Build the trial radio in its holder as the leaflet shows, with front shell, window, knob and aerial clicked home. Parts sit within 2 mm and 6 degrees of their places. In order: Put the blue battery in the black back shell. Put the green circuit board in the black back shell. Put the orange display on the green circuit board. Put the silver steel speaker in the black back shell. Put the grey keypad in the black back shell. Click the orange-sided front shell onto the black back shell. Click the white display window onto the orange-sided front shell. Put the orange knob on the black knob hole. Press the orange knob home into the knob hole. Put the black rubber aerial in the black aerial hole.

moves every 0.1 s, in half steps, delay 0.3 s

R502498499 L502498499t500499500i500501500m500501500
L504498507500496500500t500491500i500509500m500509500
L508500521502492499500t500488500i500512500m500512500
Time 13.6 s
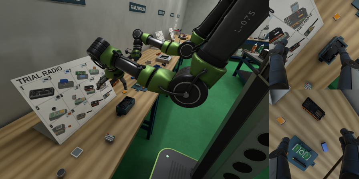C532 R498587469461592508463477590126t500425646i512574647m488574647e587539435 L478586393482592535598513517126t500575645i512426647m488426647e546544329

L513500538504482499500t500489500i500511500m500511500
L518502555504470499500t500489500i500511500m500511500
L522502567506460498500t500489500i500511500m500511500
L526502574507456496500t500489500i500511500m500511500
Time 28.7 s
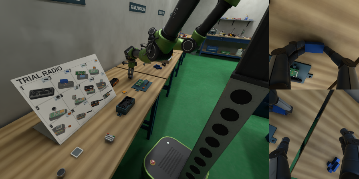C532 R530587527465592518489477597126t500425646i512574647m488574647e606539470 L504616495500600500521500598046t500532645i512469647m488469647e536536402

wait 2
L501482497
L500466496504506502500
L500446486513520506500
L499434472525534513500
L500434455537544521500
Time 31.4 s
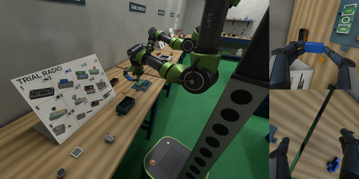C532 R530587527465592518489477597126t500425646i512574647m488574647e605539470 L500595442460571558572564472045t500531645i512469647m488469647e566546349

L497500431463544550500
L497500431459544547500
L495498429455542545500
L495498429452542540500
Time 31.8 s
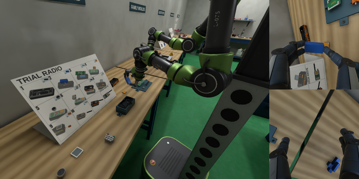C532 R530587527465592518489477597126t500425646i512574647m488574647e605539470 L499594430455569557539573443045t500531645i512469647m488469647e572544341

L495498429448542533500
L495498432444542519500
L494496435440540507500
L493498440438536492500
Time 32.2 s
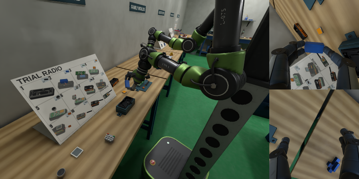C532 R530587527465592518489477597126t500425646i512574647m488574647e605539470 L498595418452572549504558419045t500531645i512469647m488469647e574542334

L492500446438534480500
L492502450440534469500
L492504450445534462500
L493510445451536456500
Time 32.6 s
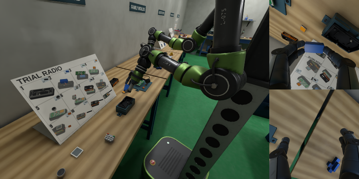C532 R530587527465592518489477597126t500425646i512574647m488574647e605539470 L497595406465590528482523404045t500531645i512469647m488469647e573543338

L492518443458538456500
L495526451469534465500
L496528464482526478500
L499520479492516491500
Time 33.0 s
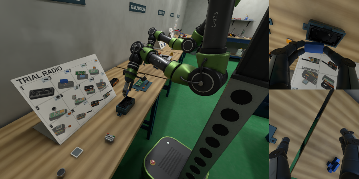C532 R530587527465592518489477597126t500425646i512574647m488574647e605539470 L496597396493600505464503407045t500531645i512469647m488469647e568546348

L501510490
L502502496
hold
hold
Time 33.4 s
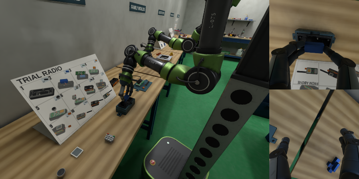C532 R530587527465592518489477597126t500425646i512574647m488574647e605539470 L496601393500600500456500410045t500531645i512469647m488469647e568546350

hold
L503506498507500496500
L503514498512500492500
L502518496516500492500
L501518497513500494500
